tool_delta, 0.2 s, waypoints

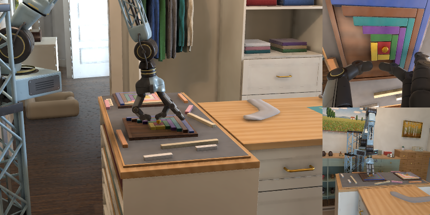R -30 514 1734, 10 100 1, 99 -10 13, 14, tips 0 -21 158, 30 109 169, 0 17 160, -30 110 169. Base. Camera 575, 0 26 97, 100 0 0

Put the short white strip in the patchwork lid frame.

R469518493501498520507t500498500i500510492m500504500r500508494 B500500500
